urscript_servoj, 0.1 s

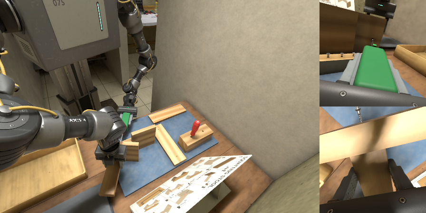R joints 78 20 -123 102 -58 -20 -134, 424 -178 90, 2 -4 -100, 82 57 0, 55. L joints 8 29 -96 87 45 21 -154, 286 17 82, 58 -81 1, -81 -58 0, 42. Torso joints 914. Base. Camera 712 -336 723, -38 63 -68, 81 59 9
servoj([1.3572, 0.3431, -2.1436, 1.7815, -1.0062, -0.3518, -2.3432]) # right
rq_move(128) # right
servoj([0.1451, 0.5066, -1.6822, 1.5180, 0.7834, 0.3685, -2.6833]) # left
rq_move(158) # left
set_torso([0.914])
set_base([0.000, 0.000, 0.0000])

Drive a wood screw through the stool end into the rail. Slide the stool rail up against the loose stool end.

servoj([1.3476, 0.3371, -2.1330, 1.7846, -0.9880, -0.3315, -2.3468]) # right
rq_move(151) # right
servoj([0.1639, 0.4807, -1.6763, 1.5145, 0.7670, 0.3406, -2.6864]) # left
rq_move(180) # left
set_base([0.000, 0.000, -0.0003])
